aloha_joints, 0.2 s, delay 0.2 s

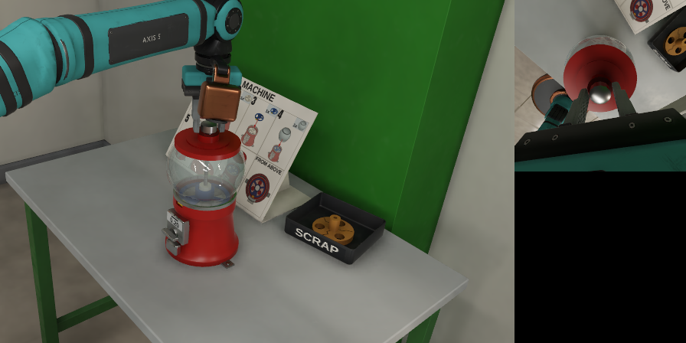R joints -24 -3 93 0 90 130, 579 226 299, 0 0 -100, 96 -28 0, 41. Camera 101 -700 776, 48 73 -48, 86 -50 9
[-0.412, -0.051, 1.615, 0.000, 1.576, 2.262, 0.37]

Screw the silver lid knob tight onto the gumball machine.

[-0.409, -0.054, 1.615, 0.004, 1.574, 2.265, 0.54]
